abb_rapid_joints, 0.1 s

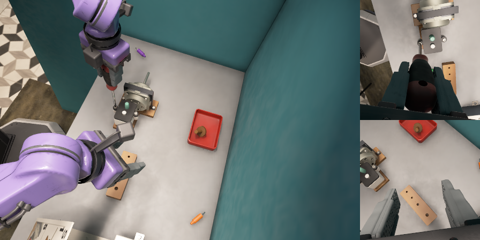R joints 105 61 85 101 81 72 -24, 591 -209 227, 42 41 -81, 70 -72 0, 60. L joints 119 8 71 74 -26 -104 -30, 521 -16 231, 0 0 -100, 85 -53 0, 32. Torso joints 747. Camera 640 -404 788, 9 46 -88, 99 6 13
T_ROB_R: MoveAbsJ [104.7,61.0,85.4,101.0,81.2,71.7,-24.4], vmax, fine, tool0;
T_ROB_R: g_MoveTo 60.0;
T_ROB_L: MoveAbsJ [119.2,8.2,71.3,73.6,-25.8,-104.0,-29.7], vmax, fine, tool0;
T_ROB_L: g_MoveTo 31.7;
Set_torso [747.5];

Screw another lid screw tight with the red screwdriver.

T_ROB_R: MoveAbsJ [104.8,61.1,85.4,101.1,81.1,71.8,-24.4], vmax, fine, tool0;
T_ROB_L: MoveAbsJ [121.8,7.5,68.4,73.5,-23.4,-102.4,-20.1], vmax, fine, tool0;
T_ROB_L: g_MoveTo 0.9;
